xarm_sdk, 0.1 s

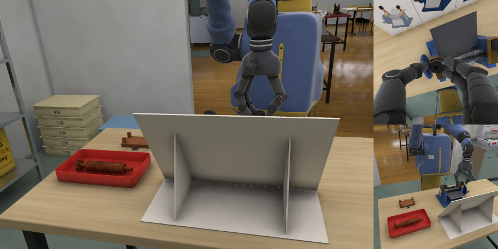R 738 107 173, 0 0 -100, -19 -98 -1, 36, tips 0 -30 177, 15 28 178, -15 28 178. Camera 1589 312 492, -82 -43 -38, -44 89 -7
arm.set_servo_cartesian([738.4, 107.5, 172.9, -179.7, -0.2, -10.8])
arm.set_gripper_position(200)
arm.move_thumb(0.0, -30.2, 176.7)
arm.move_index(15.2, 28.1, 177.8)
arm.move_middle(-15.2, 27.9, 177.7)

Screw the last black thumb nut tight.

arm.set_servo_cartesian([738.0, 108.0, 173.8, -180.0, -0.5, 13.7])
arm.move_thumb(0.0, -31.0, 176.8)
arm.move_index(15.2, 27.5, 177.8)
arm.move_middle(-15.2, 28.0, 177.7)
